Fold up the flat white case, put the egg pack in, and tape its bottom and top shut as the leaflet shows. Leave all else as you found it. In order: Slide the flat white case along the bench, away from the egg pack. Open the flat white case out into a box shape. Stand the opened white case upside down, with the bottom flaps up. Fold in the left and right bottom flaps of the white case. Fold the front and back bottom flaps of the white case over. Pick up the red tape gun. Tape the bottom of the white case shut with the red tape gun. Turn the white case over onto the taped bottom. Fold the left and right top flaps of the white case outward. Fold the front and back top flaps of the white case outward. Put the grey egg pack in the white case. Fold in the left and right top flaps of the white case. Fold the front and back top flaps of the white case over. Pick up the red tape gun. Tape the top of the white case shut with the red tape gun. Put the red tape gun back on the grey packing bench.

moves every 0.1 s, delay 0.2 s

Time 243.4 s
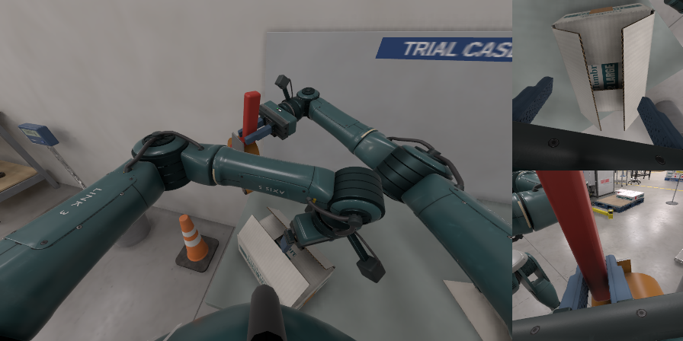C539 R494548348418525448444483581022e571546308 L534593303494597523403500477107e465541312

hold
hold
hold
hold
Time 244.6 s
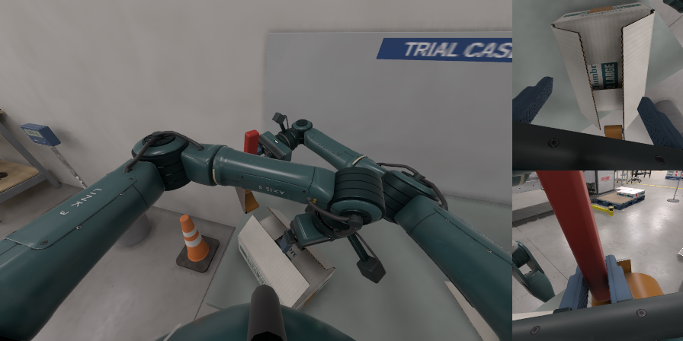C538 R494570346418525449444483581022e571558307 L533593303494597523403500477107e465541312

L500502499
L499509498
L499518496500501500500
L499523494
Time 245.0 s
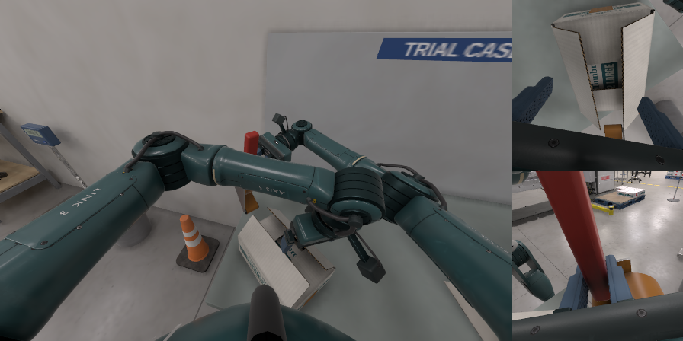C538 R494570346418525449444483581022e571558307 L533594303494597523403500477107e465542312

L499523494501501499491
L499523496
L499522499500500500480
L500520500
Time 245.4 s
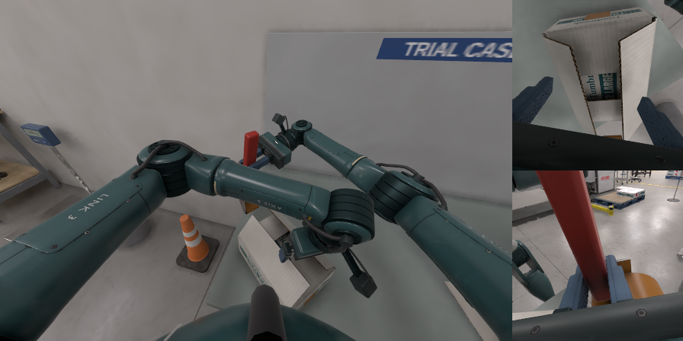C538 R494570346418525449444483581022e571558307 L533603301495597524402500478098e465547312

R500499500 L501517500500500500482
L500514499
L500512499500500500490
L499512500500500500491
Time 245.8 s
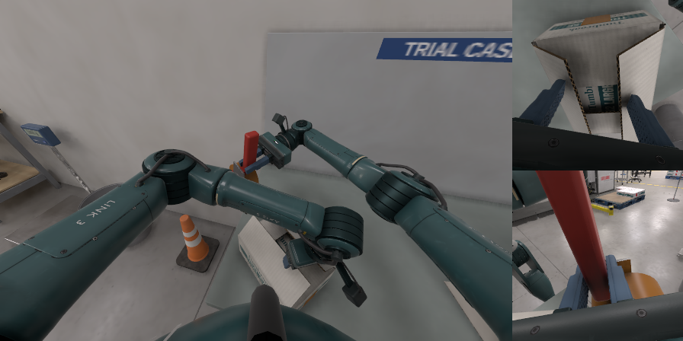C538 R494570346418525449444483581022e571558307 L533611301495597524403500478071e465550311

L499512500500500500492
L499514500
L500514500
L500513500
